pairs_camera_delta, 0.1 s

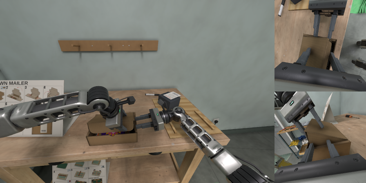R 3 159 486, -98 21 2, -8 -47 88, 43. L -63 145 453, 27 59 76, 8 77 -63, 62. Base. Camera 1330, 0 -88 -47

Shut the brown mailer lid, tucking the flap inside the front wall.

R: position x=+0 y=+4 z=+2 rotation rx=+0.0 ry=+0.3 rz=-0.7 | L: position x=+1 y=+8 z=+5 rotation rx=-1.3 ry=-0.3 rz=-0.1 grip=-1 | base forward=+0 left=+0 turn_left=+0.0
